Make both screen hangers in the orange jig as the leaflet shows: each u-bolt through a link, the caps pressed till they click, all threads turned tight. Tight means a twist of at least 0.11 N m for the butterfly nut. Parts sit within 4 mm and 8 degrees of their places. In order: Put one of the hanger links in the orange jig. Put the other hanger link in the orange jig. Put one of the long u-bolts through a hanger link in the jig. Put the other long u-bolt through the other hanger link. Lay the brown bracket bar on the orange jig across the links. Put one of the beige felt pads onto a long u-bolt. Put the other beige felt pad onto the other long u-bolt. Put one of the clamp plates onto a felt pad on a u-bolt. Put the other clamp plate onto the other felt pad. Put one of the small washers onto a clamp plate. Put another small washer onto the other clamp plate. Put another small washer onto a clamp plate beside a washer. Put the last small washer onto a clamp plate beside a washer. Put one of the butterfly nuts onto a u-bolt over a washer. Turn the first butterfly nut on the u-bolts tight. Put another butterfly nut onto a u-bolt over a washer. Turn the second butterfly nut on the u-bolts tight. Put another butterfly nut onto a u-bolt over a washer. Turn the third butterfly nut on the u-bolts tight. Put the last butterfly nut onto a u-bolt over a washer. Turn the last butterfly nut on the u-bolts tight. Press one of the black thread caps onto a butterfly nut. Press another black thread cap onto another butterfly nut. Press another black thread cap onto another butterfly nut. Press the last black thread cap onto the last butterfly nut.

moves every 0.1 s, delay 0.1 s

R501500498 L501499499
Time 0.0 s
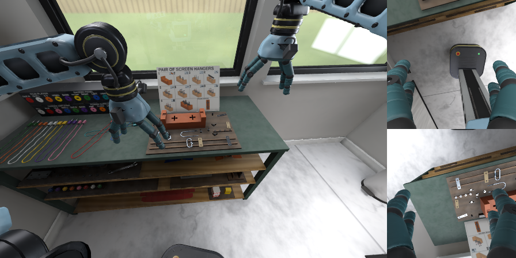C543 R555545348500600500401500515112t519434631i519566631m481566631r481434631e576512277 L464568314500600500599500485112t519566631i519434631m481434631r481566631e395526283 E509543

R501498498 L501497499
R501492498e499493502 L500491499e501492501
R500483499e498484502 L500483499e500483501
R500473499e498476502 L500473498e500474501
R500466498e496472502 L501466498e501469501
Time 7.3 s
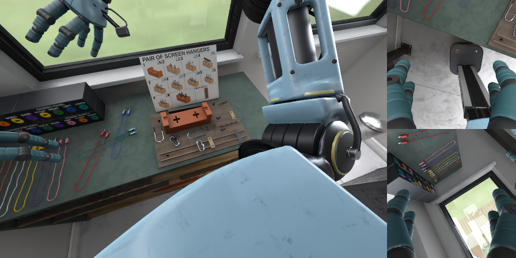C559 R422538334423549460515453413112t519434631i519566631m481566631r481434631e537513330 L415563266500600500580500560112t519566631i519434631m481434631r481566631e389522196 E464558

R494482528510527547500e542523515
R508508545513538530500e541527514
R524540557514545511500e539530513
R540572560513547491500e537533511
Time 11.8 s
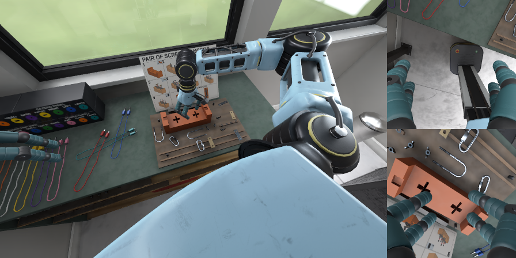C559 R495614344500600500439500420044t519468622i519528624m481528624r481472624e571547337 L415563266500600500580500559112t519566631i519434631m481434631r481566631e389522196 E464558

Rt500501498i500499498m500499498r500501498
Rt500489501i500517502m500517502r500483502
Rt500500498i500501498m500501498r500499498
R501499499t500505497i500492496m500492496r500508496
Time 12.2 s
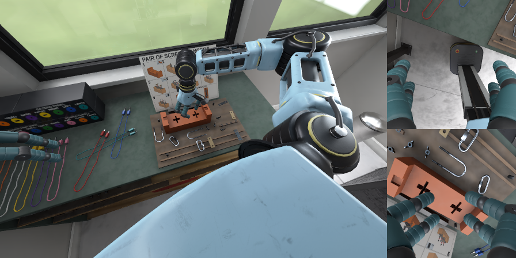C559 R495614344500600500439500420044t519468621i519528623m481528623r481472623e571547337 L415563266500600500580500560112t519566631i519434631m481434631r481566631e389522196 E464558

Rt500506498i500491497m500491497r500509497
Rt500492500i500511498m500511498r500489498
R501499499
hold
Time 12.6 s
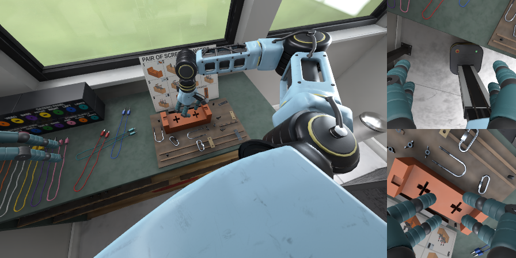C559 R495614344500600500439500420042t519469620i519527621m481527621r481473621e571547336 L415563266500600500580500560112t519566631i519434631m481434631r481566631e389522196 E464558

hold
R502503496500497500500t500512490i500490490m500490490r500510490
R503508493499492500500r500512490
R505516487499485500500i500489490m500489490r500511490
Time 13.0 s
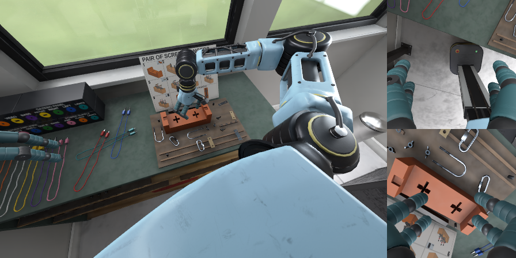C559 R496615344500600500440500420048t519468616i519533617m481533617r481467617e571547336 L415563266500600500580500560112t519566631i519434631m481434631r481566631e389522196 E464558

R506523483498478500500t500508496i500492495m500492495r500508495
R508529480498473500500t500510498i500491497m500491497r500509497
R508531478497471500500t500510499i500490499m500490499r500510499
R509533477497469500500t500505499i500492499m500489499r500511499
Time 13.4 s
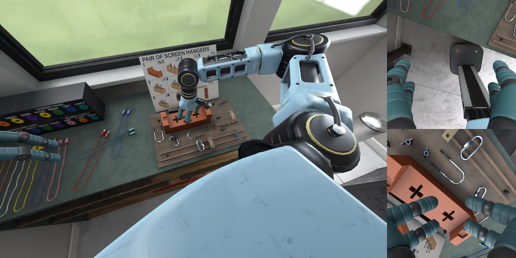C559 R497622339501600498460498408025t519481609i519521610m481521610r481479610e572550336 L415563266500600500580500560112t519566631i519434631m481434631r481566631e389522196 E464558

R509533477497469500500t500505500m500495500r500505500
R509533477497468501500t500504500i500495500m500495500r500505500
R509533476497469501500t500504498i500495497m500496497r500504497
R509533477497470501500t500502500i500497500m500498500r500502500e497508501
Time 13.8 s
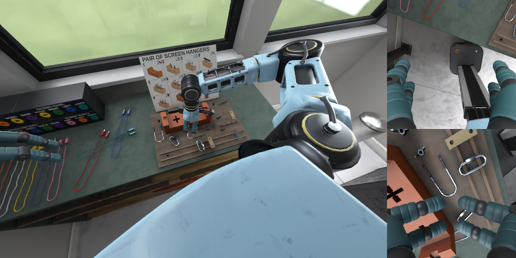C559 R500632332502600495493495400011t519487609i519514609m481513609r481487609e572554336 L415563266500600500580500560112t519566631i519434631m481434631r481566631e389522196 E464558

R508530478497471501500t500503498i500495497m500495497r500505497
R507525482497476501500t500500501i500500501m500500501r500500501
R505519486498481501500r500499501
R504512491
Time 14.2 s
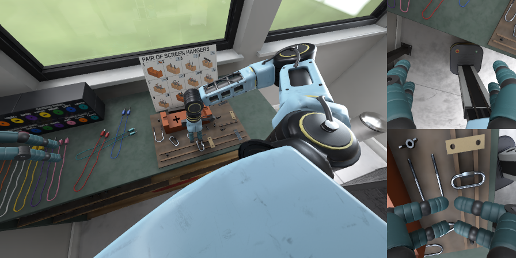C559 R502641326503600492522492403005t519489608i519511607m481510608r481490608e571556336 L415563266500600500580500560112t519566631i519434631m481434631r481566631e389521196 E464558

hold
hold
R501500499500499500500
hold
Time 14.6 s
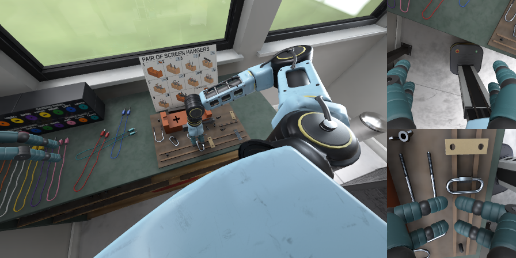C559 R503644325503600492529491405007t519488609i519512609m481511609r481488609e570556336 L415563266500600500580500559112t519566631i519434631m481434631r481566631e389522196 E464558

hold
R500509499
R499518499
R499526499
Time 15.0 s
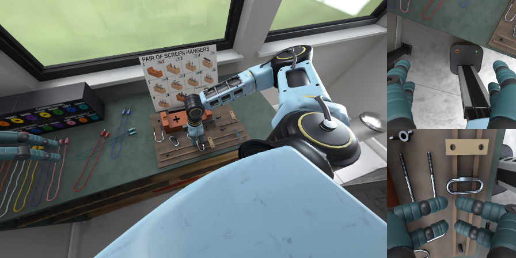C559 R503644325503600492530491405007t519488609i519512609m481511609r481488609e570557336 L415563266500600500580500560112t519566631i519434631m481434631r481566631e389522196 E464558

R499529499
R500525499500499501500
R501519499
R501511499
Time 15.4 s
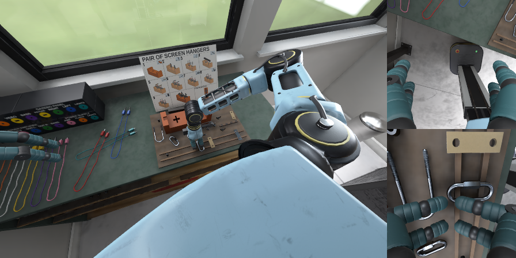C559 R503653324503600492530491405007t519488609i519512609m481511609r481488609e567561337 L415563266500600500580500560112t519566631i519434631m481434631r481566631e389521196 E464558

hold
hold
hold
hold
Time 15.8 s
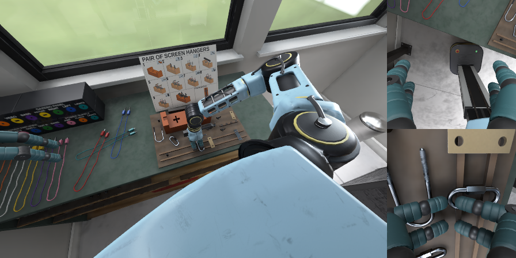C559 R503655325502600492531491405007t519488609i519512609m481511609r481488609e567561337 L415563266500600500580500560112t519566631i519434631m481434631r481566631e389522196 E464558

Rt500505500i500496500m500495500r500505500
hold
Rt500505500i500495500
Rt500499500i500500501m500495500r500505500
Rt500502498i500496498m500497498r500503498
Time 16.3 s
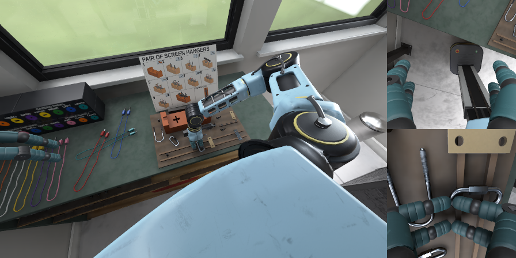C559 R503655325502600492531491405001t519492609i519509609m481507609r481493609e567561337 L415563266500600500580500560112t519566631i519434631m481434631r481566631e389522196 E464558

Ri500496497
Rt500504498m500497497r500503497
hold
Ri500496497
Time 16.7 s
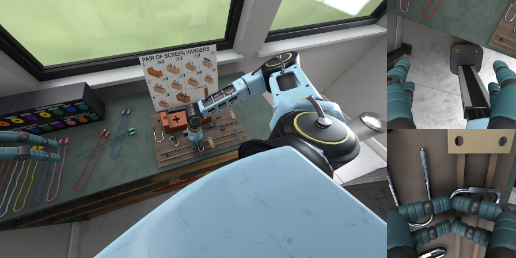C559 R503655325502600492531491405000t519493608i519508609m481506608r481493608e567561337 L415563266500600500580500560112t519566631i519434631m481434631r481566631e389522196 E464558

Ri500495496m500496497r500504497
Rt500503499i500494496
Ri500494495m500495496r500505496
hold
Rt500504498i500492494m500494496r500506496
hold
Rt500505497i500491493m500493495r500507495
hold
Ri500490492m500492494r500508494
hold
R500498499t500506496i500489490m500491493r500509493
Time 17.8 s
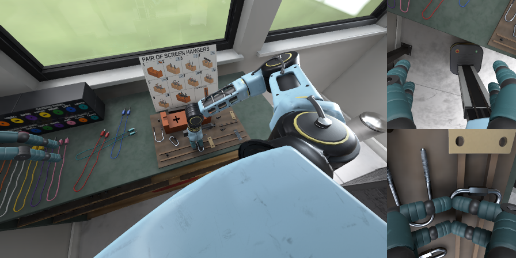C559 R503655325502600492531491405000t519494608i519508609m481505607r481494608e567561337 L415563266500600500580500560112t519566631i519434631m481434631r481566631e389522196 E464558

R500496499
R500493499
R500488499t500507496i500488489m500490492r500510492
R500483499
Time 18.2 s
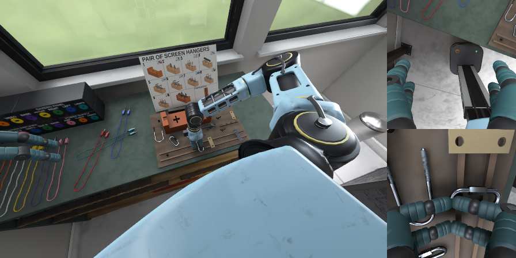C559 R503654324502600492531491405000t519494608i519508609m481505607r481494607e567561337 L415563266500600500580500560112t519566631i519434631m481434631r481566631e389522196 E464558

R500478501502501500500t500507495i500486488m500489491r500511491
R500471504505500501500
R500462511512500503500t500508494i500485486m500488490r500512490e514482497
R499452518519500506500
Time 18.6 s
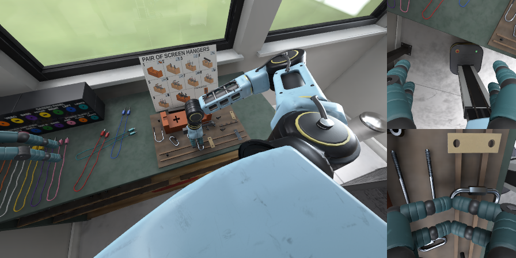C559 R503649325502600493530493405000t519494608i519508609m481505607r481494607e569559336 L415563266500600500580500560112t519566631i519434631m481434631r481566631e389522196 E464558

R498443524525500508500i500484485m500487489r500513489
R498442530531501510500
R497444537538501511500t500509493i500484483m500487488r500514487
R496456546546501514500
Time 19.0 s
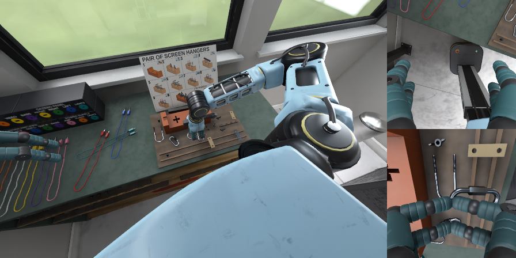C559 R502631334493598521530522407000t519494608i519508609m481504607r481495607e578552333 L415563266500600500580500560112t519566631i519434631m481434631r481566631e389522196 E464558

R495472554554501516500i500483482m500486487r500515487
R494487558559501518500
R493496558559500519500t500510492i500482481m500485486r500515486
R493499549553499517500i500482480m500485485r500516485
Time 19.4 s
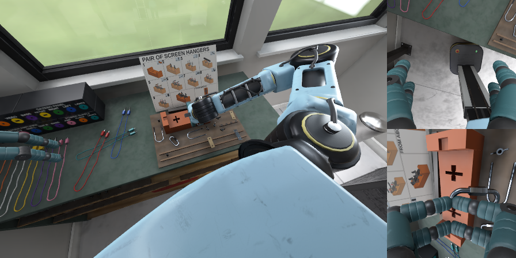C559 R500622352480570569521572433000t519494608i519508609m481504607r481495607e579556333 L415563266500600500580500560112t519566631i519434631m481434631r481566631e388522196 E464558

R494501538543498514500
R496501524530498510500t500511491i500481478m500484484r500517484
hold
Ri500480477m500483483r500517483
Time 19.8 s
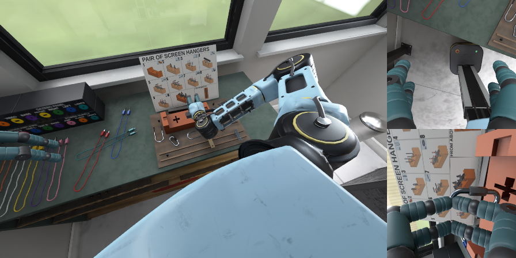C559 R498621365472530591509595471000t519494608i519508609m481504607r481495607e574562334 L415563266500600500580500559112t519566631i519434631m481434631r481566631e389522196 E464558

Rt500510492i500482480m500485485r500515485
R500500500m500485486
R500500500501500500500
Rt500510493
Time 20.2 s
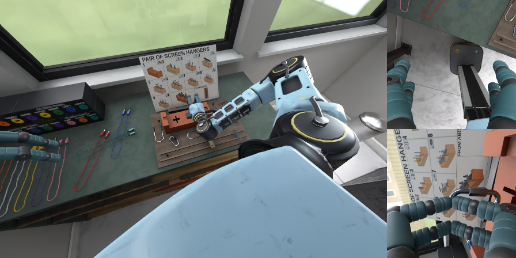C559 R498621366471526592508597475000t519494608i519507609m481504607r481495607e573563334 L415563266500600500580500560112t519566631i519434631m481434631r481566631e388522196 E464558

hold
hold
R500503498501499495500
R500507498503499491500
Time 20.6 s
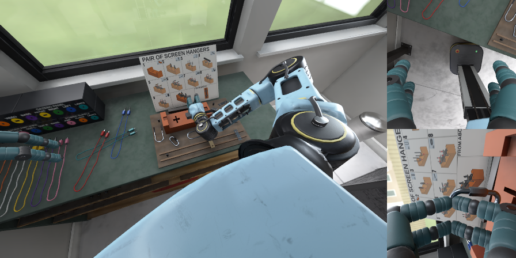C559 R498621366471526592508597475000t519494608i519507609m481504607r481495607e573563334 L415563266500600500580500560112t519566631i519434631m481434631r481566631e389522196 E464558

R501513497503499491500
R501517497502499493500
R501517497
R500514497t500509494i500483481m500486487r500514487
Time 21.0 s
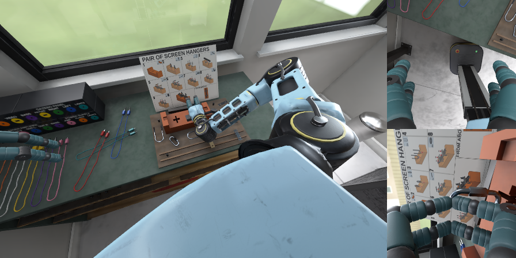C559 R498625365472526593516596478000t519494608i519507609m481504607r481495607e571565335 L415563266500600500580500560112t519566631i519434631m481434631r481566631e389522196 E464558

R501511498t500506497i500486486m500490492r500510492
R501509498499500500500t500504498i500489488m500492494r500508494
R501507497498500499500
R502507495496500499500
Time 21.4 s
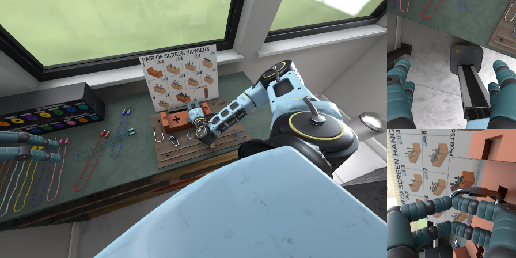C559 R498629365472526592517596478000t519494608i519507609m481505608r481495608e569567335 L415563266500600500580500559112t519566631i519434631m481434631r481566631e389522196 E464558

R502506493494500498500
R503504492494500498500
R502502494495500499500
hold
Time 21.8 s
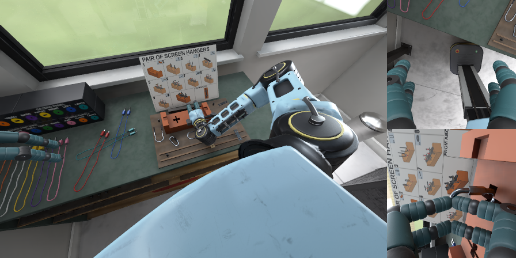C559 R498631363473531591519595473000t519494608i519508609m481505608r481494608e569567335 L415563266500600500580500560112t519566631i519434631m481434631r481566631e389522196 E464558

hold
hold
Rt500503498i500490490m500493494r500507494
Rt500501499i500496497m500498498r500502498
Rt500499500i500501500m500501500r500499500
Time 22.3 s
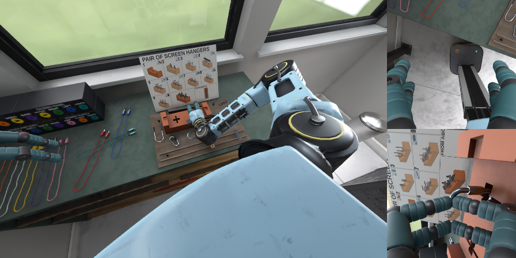C559 R498631363473533590519594471000t519494608i519508609m481505608r481494608e570566335 L415563266500600500580500560112t519566631i519434631m481434631r481566631e389522196 E464558

Rt500497500i500503500m500503500r500497500
Rt500495500i500506500m500505500r500495500
Rt500493501i500507500m500507500r500494500
R501500499i500504500m500507501
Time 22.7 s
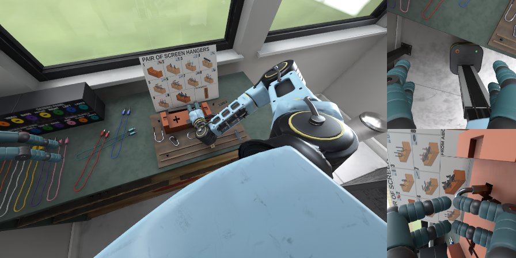C559 R498631363473533590519594471003t519491608i519511609m481507608r481491608e570566335 L415563266500600500580500560112t519566631i519434631m481434631r481566631e389522196 E464558

Ri500501500m500508502
Rm500508502
Rm500508502r500499501
Rm500508501
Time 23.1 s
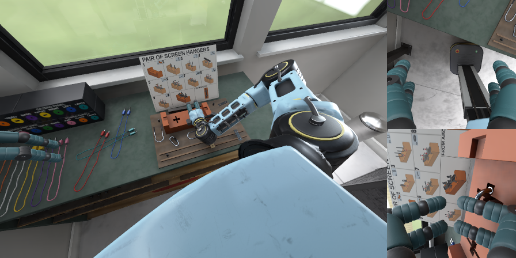C559 R498631363473534590519594471012t519486609i519514609m481512609r481487609e570566335 L415563266500600500580500560112t519566631i519434631m481434631r481566631e389522196 E464558

Rm500506501
hold
hold
R502495492m500501500
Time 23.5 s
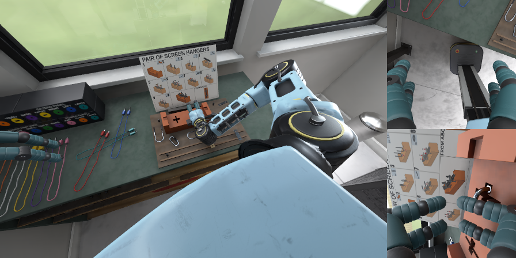C559 R498631363473534590519594471012t519486609i519514609m481517609r481486609e570566335 L415563266500600500580500560112t519566631i519434631m481434631r481566631e389522196 E464558

R505490485m500500501
R507484478m500498500e509500496
R508481476m500496500e512503493
R505485481e510504494
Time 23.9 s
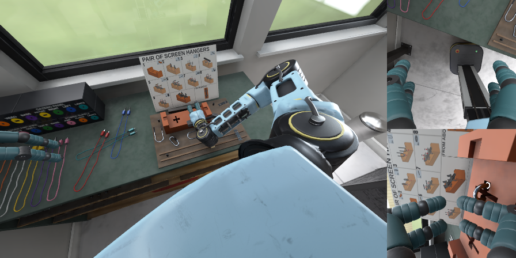C559 R500629359473534590519594471012t519486609i519514609m481518610r481486609e572566334 L415563266500600500580500559112t519566631i519434631m481434631r481566631e389522196 E464558

hold
R502496495
R501499498
hold
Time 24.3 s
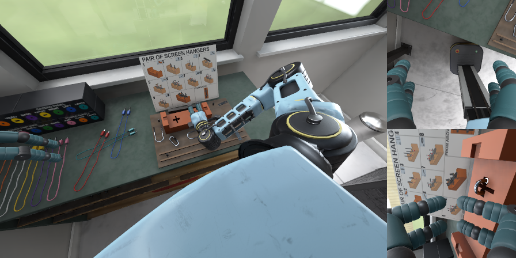C559 R501626355473534590519594471012t519486609i519514609m481514609r481486609e574567333 L415563266500600500580500560112t519566631i519434631m481434631r481566631e388522196 E464558

hold
R498500496495503504500i500499500m500499500r500501500
R495502492489507508500t500502499i500496498m500496498r500504498
R491504487479513516500t500501500i500499500m500499500r500501500
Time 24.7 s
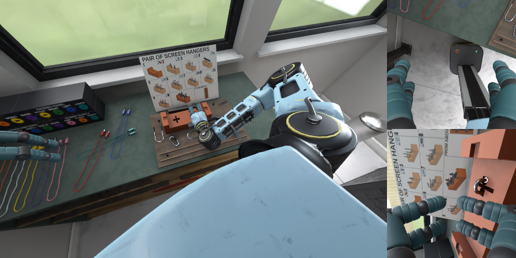C559 R500626354474536589515593467011t519486609i519513609m481513609r481487609e574567333 L415563266500600500580500559112t519566631i519434631m481434631r481566631e388522196 E464558

R487506482471519522500t500503499i500496498m500496498r500504498
R484508478463524528500t500501501i500500501m500500501r500500501
R481509475458528531500
R481509474457533531500i500501501m500501501
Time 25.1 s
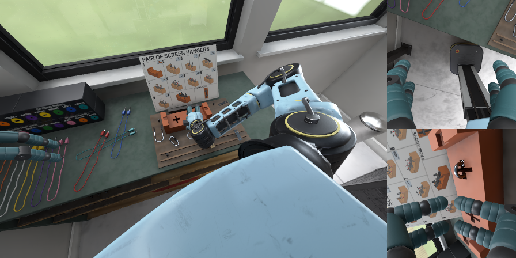C559 R496629348481560578482576437007t519488609i519511609m481512609r481489609e572568333 L415563266500600500580500560112t519566631i519434631m481434631r481566631e389522196 E464558

R480509473457537529500r500499500e489501504
R480510473458542525500e483502506
R479510473458546521500
R479511473460549515500
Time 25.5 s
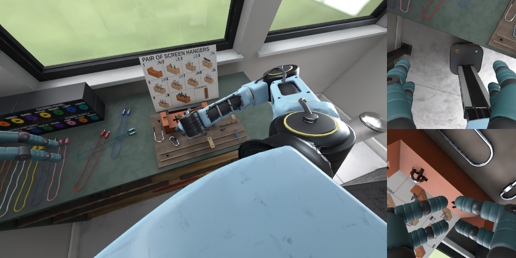C559 R490633340487585551436532431007t519488610i519512609m481512609r481488609e568569335 L415563266500600500580500560112t519566631i519434631m481434631r481566631e388522196 E464558

R479511473462551510500
R480510474464550505500
R482509476467547503500
R486508480473539502500
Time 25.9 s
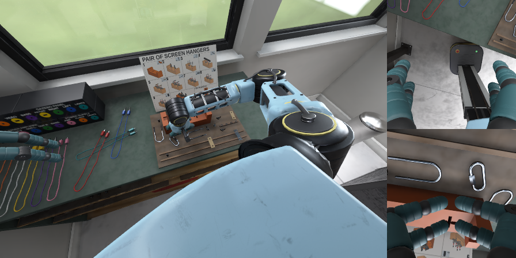C559 R484637331498598518405504468007t519488610i519512609m481512609r481488609e560573336 L415563266500600500580500559112t519566631i519434631m481434631r481566631e389522196 E464558

R490506484480530501500
R494504490487519500500
hold
hold
